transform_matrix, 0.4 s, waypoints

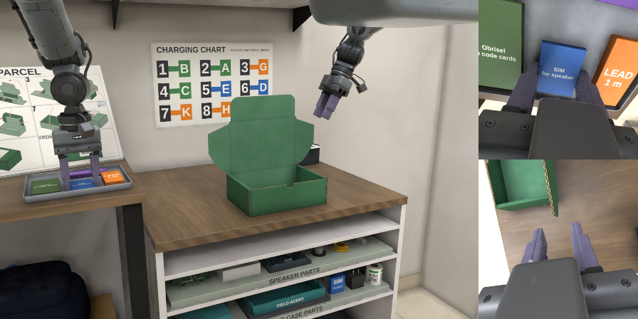R 504 -273 233, 4 47 -88, 99 -11 -1, 35. L 448 465 144, 0 0 -100, -8 -100 0, 50. Base. Camera -471 575 414, 84 -47 -25, -49 -87 -1
right matrix: 0.103 0.994 0.041 0.504 0.875 -0.110 0.472 -0.273 0.473 -0.013 -0.881 0.233; gripper: 0.035
left matrix: 0.997 -0.077 -0.001 0.448 -0.077 -0.997 0.002 0.465 -0.001 -0.002 -1.000 0.144; gripper: 0.050
base: 0.000 0.000 0.000

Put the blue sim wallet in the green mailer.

right matrix: 0.103 0.994 0.041 0.505 0.875 -0.110 0.472 -0.272 0.473 -0.012 -0.881 0.233
left matrix: 0.997 -0.077 0.000 0.450 -0.077 -0.997 0.001 0.458 -0.001 -0.001 -1.000 0.164; gripper: 0.047
